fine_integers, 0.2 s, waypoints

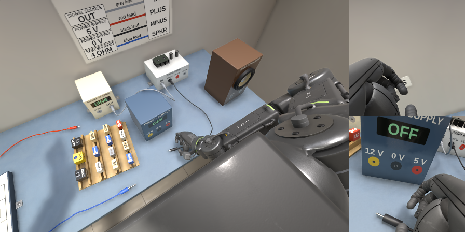R 319 -184 833, 13 42 -90, 96 -29 0, 13, tips 14 22 90, 14 58 92, 5 36 62, -8 34 55, -18 33 50. L 475 291 1108, 54 -31 -78, -84 -21 -50, 8, tips 14 -25 90, 14 -55 92, 5 -36 62, -8 -34 56, -18 -33 50. Base. Head -32 57. Camera 111 -37 1466, 45 -29 -84, -53 -85 0
31876,-18386,83336,-22651,-16865,-5230,1306,1437,2155,9041,1448,5810,9163,475,3632,6207,-837,3388,5547,-1796,3312,5026,47532,29064,110779,-21338,18833,-9839,838,1448,-2471,9037,1449,-5492,9150,540,-3645,6197,-815,-3380,5571,-1779,-3296,4997,0,0,0,-5610,10029

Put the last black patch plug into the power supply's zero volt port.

32863,-17362,81174,-22669,-16868,-5228,1318,1439,2137,9043,1449,5814,9159,472,3634,6217,-838,3387,5551,-1778,3321,5029,47526,29063,110781,-21317,18824,-9853,878,1395,-2414,9014,1455,-5510,9162,539,-3663,6194,-816,-3380,5579,-1735,-3304,4933,4,4,1,-5601,10028
